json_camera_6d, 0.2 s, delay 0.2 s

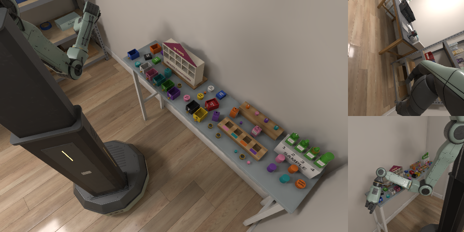R -542 -508 1342, 7 18 98, -99 -10 9, 39, tips 19 16 148, 20 96 150, 8 52 89, -13 48 80. Base. Camera 1008, -2 -55 -83
{"arm": {"position": [-0.542, -0.508, 1.342], "rotation": [-0.109, 0.979, -0.171, -0.992, -0.096, 0.086], "gripper": 0.039, "thumb": [0.019, 0.016, 0.148], "index": [0.020, 0.096, 0.150], "middle": [0.008, 0.052, 0.089], "ring": [-0.013, 0.048, 0.080]}, "base": [0.000, 0.000, 0.000]}

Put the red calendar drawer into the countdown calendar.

{"arm": {"position": [-0.542, -0.508, 1.342], "rotation": [-0.109, 0.979, -0.171, -0.992, -0.096, 0.086], "gripper": 0.038, "thumb": [0.019, 0.016, 0.148], "index": [0.020, 0.096, 0.150], "middle": [0.008, 0.052, 0.090], "ring": [-0.013, 0.048, 0.080]}, "base": [0.000, 0.000, -0.216]}
